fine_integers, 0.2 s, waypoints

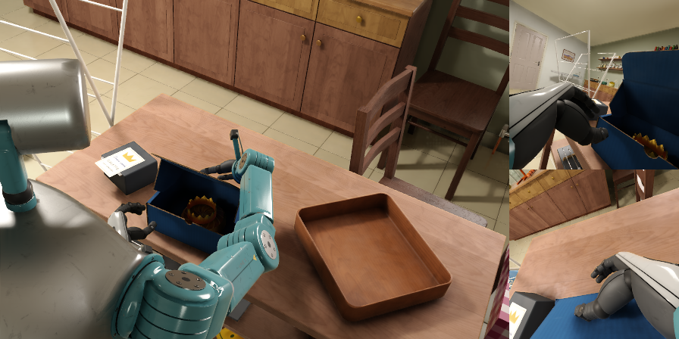R 669 16 872, -8 86 -51, 80 -25 -54, 61, tips 17 9 125, 21 84 125, 4 84 125. L 445 79 870, 91 -14 -40, -29 -89 -36, 32, tips 15 -23 125, 21 -71 125, 4 -71 125. Base. Camera -259 -454 1778, 71 27 -65, 42 -90 9
66947,1552,87223,-18888,-10079,-4773,6051,1718,870,12480,2106,8443,12501,409,8397,12545,44464,7912,87041,-24261,6836,-16377,3223,1497,-2336,12454,2107,-7063,12523,406,-7056,12535,0,0,0

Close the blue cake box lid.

66600,1557,86603,-18978,-10532,-4945,5952,1014,970,12371,2102,8462,12501,413,8415,12548,42792,6497,86451,-22883,7867,-15354,3249,1484,-2270,12442,2091,-7123,12515,409,-7064,12532,7,18,-2
